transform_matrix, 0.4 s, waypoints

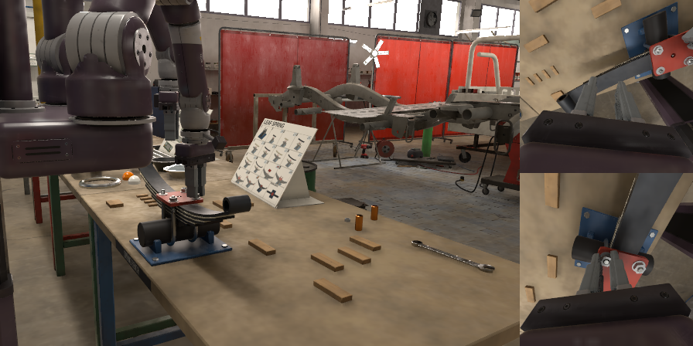R 320 92 150, 0 0 -100, -90 -44 0, 16. L 337 297 265, -1 0 -100, -55 -84 0, 32. Base. Camera -115 -913 425, 51 83 -20, 85 -52 2
right matrix: 0.445 -0.896 0.001 0.320 -0.896 -0.445 -0.004 0.092 0.004 0.001 -1.000 0.150; gripper: 0.016
left matrix: 0.838 -0.546 -0.010 0.337 -0.546 -0.838 0.001 0.297 -0.008 0.005 -1.000 0.265; gripper: 0.032
base: 0.000 0.000 0.000

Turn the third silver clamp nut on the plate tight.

right matrix: -0.423 -0.906 -0.004 0.320 -0.906 0.423 -0.004 0.092 0.005 0.002 -1.000 0.150; gripper: 0.000
left matrix: 0.838 -0.546 -0.010 0.338 -0.546 -0.838 0.001 0.297 -0.009 0.004 -1.000 0.264
